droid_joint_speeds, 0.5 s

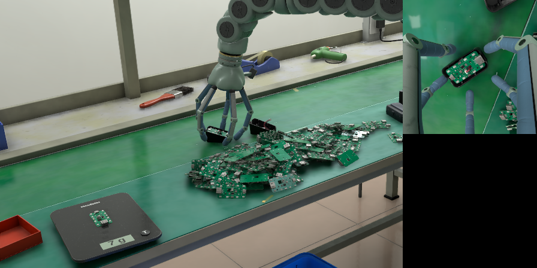R joints -33 28 6 2 3 26 -109, 665 307 23, 16 13 -98, -63 77 0, 80, tips 0 -46 192, 45 -15 191, 27 37 191, -27 37 191, -44 -14 191. Torso joints 55. Camera -466 1131 549, 77 -53 -35, -58 -81 -8

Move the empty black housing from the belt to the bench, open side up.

[0.02, -0.02, -0.01, -0.01, 0.00, 0.04, -0.01, 0.36, 0.000, -0.038, 0.000, 0.038, -0.012, 0.000, 0.025, 0.035, -0.001, -0.024, 0.032, 0.000, -0.038, -0.012, 0.000, 0.000]
